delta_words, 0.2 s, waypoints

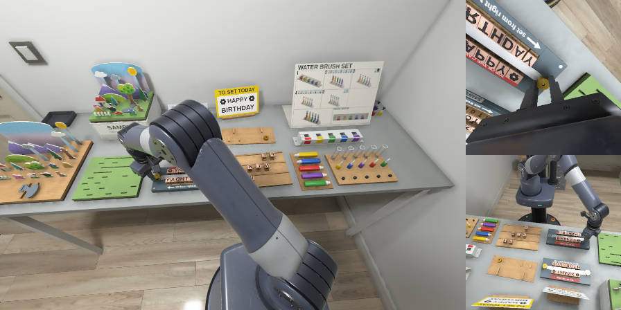R -303 644 405, 0 100 0, -50 0 -86, 24. Base. Camera 685, 0 78 62, 100 0 0

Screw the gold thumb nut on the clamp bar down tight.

R right 1 cw 9 close 24 B500500500
